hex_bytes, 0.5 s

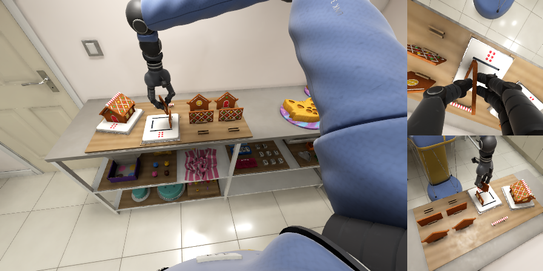R -202 428 640, -3 100 4, -87 0 -49, 3, tips 0 -15 176, 15 10 178, -15 10 178. Base. Camera 614, 0 72 70, 100 0 0

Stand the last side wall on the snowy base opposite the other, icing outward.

5FCBD3A1286D7D0BFDFFF8008008008008008008008008007FF7FF7FE
